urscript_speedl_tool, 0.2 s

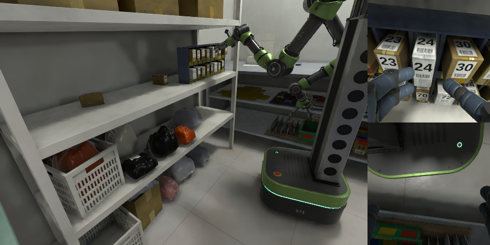R 827 589 1250, 0 100 0, -91 0 41, 126, tips 0 -75 146, 12 74 147, -12 74 147. L 245 89 1447, -70 47 54, 61 0 79, 36, tips 0 27 145, 12 -26 146, -12 -26 147. Base. Camera 1114, -2 41 91, 100 6 0

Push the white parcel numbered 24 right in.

speedl(in_tool([0.000, 0.000, 0.000, 0.00, 0.00, 0.00]), a=5) # right
rq_move(0) # right
set_thumb([0.000, 0.000, 0.000]) # right
set_index([0.000, 0.000, 0.000]) # right
set_middle([0.000, 0.000, 0.000]) # right
speedl(in_tool([-0.006, 0.051, 0.027, 0.00, 0.00, 0.00]), a=5) # left
rq_move(181) # left
set_thumb([0.000, 0.004, 0.005]) # left
set_index([0.000, 0.000, 0.000]) # left
set_middle([0.000, 0.000, 0.000]) # left
set_base([0.000, 0.000, 0.00])
